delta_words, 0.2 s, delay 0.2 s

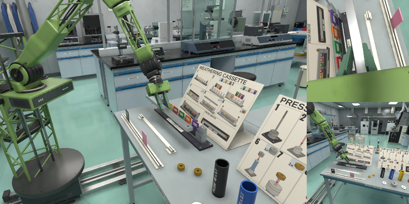R 43 409 842, 28 76 -59, -90 0 -43, 26. Base. Camera 519, -2 40 92, 100 4 0

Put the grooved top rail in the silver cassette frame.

R right 60 up 29 away 28 cw 1 close 26 B500500500
